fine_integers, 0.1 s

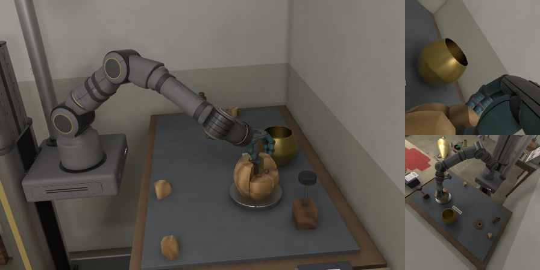R 612 -166 127, 28 6 -96, 77 58 27, 25, tips 13 19 104, 18 57 105, 4 58 105. Base. Camera 415 -1100 694, 3 89 -46, 100 -6 -5
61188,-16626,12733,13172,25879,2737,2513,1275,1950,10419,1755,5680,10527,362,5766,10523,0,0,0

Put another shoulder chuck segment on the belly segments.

61185,-16613,12442,13193,25879,2737,1042,1376,3316,10112,1783,4860,10278,375,5293,10384,-4,-2,1
